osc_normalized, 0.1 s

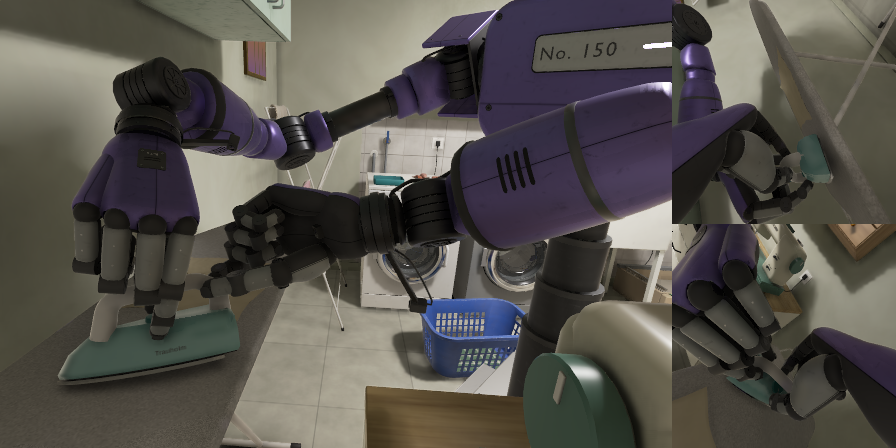R 898 -298 859, 19 -2 -98, 30 95 4, 22, tips 26 48 218, 30 116 220, 7 77 130, -17 70 116, -37 68 104. L 816 -281 876, 92 -23 -33, 24 97 -1, 5, tips 15 -59 216, 29 -102 218, 11 -79 109, -18 -75 98, -39 -73 89. Camera 1043 200 1132, -67 -68 -29, -72 69 4

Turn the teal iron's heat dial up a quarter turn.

[-0.002, 0.001, -0.003, -0.002, 0.007, 0.114, 0.74, 0.000, 0.000, 0.000, 0.000, 0.000, 0.000, 0.000, 0.000, 0.000, 0.000, 0.000, 0.000, 0.000, 0.000, 0.000, 0.000, 0.000, 0.000, 0.000, 0.000, 0.000, 1.00, 0.000, 0.000, 0.000, 0.000, 0.000, 0.000, 0.000, 0.000, 0.000, 0.000, 0.000, 0.000, 0.000, 0.000, 0.000]
